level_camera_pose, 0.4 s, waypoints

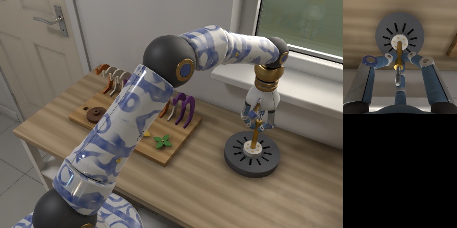R 242 669 669, 2 100 0, -50 1 87, 10, tips 0 -14 146, 9 6 145, -10 9 146. Base. Camera 816, -1 68 73, 100 2 0
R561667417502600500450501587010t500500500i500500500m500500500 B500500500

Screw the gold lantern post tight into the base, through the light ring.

R561667417502600500536499593000t500511494i486492491m515487490
